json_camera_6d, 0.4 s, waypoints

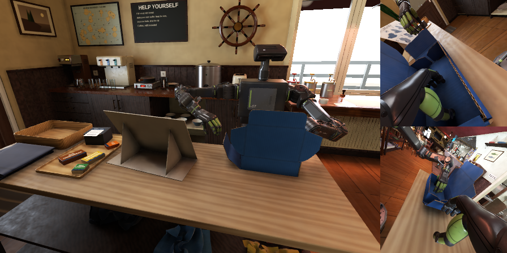R 120 30 1022, 26 93 27, 80 -5 -60, 56, tips 15 11 124, 21 82 126, 4 82 125, -13 83 121, -28 85 109. L 419 168 945, 1 94 35, 97 9 -24, 74, tips 15 -4 124, 21 -88 125, 3 -98 125, -12 -90 122, -28 -92 108. Base. Camera 518, -1 -93 -36
{"right": {"position": [0.120, 0.030, 1.022], "rotation": [0.543, -0.366, 0.755, 0.799, -0.050, -0.599], "gripper": 0.056, "thumb": [0.015, 0.011, 0.124], "index": [0.021, 0.082, 0.126], "middle": [0.004, 0.082, 0.125], "ring": [-0.013, 0.083, 0.121], "little": [-0.028, 0.085, 0.109]}, "left": {"position": [0.419, 0.168, 0.945], "rotation": [0.259, -0.337, 0.905, 0.966, 0.085, -0.244], "gripper": 0.074, "thumb": [0.015, -0.004, 0.124], "index": [0.021, -0.088, 0.125], "middle": [0.003, -0.098, 0.125], "ring": [-0.012, -0.090, 0.122], "little": [-0.028, -0.092, 0.108]}, "base": [0.000, 0.000, 0.000]}

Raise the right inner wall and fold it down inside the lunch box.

{"right": {"position": [0.153, 0.054, 1.018], "rotation": [0.451, -0.419, 0.788, 0.820, -0.155, -0.551], "gripper": 0.056, "thumb": [0.015, 0.012, 0.124], "index": [0.021, 0.082, 0.125], "middle": [0.004, 0.082, 0.125], "ring": [-0.013, 0.083, 0.121], "little": [-0.028, 0.085, 0.109]}, "left": {"position": [0.421, 0.182, 0.951], "rotation": [0.258, -0.351, 0.900, 0.965, 0.043, -0.260], "gripper": 0.052, "thumb": [0.016, -0.022, 0.124], "index": [0.020, -0.081, 0.126], "middle": [0.004, -0.092, 0.125], "ring": [-0.012, -0.090, 0.122], "little": [-0.027, -0.092, 0.108]}, "base": [0.000, 0.000, 0.000]}
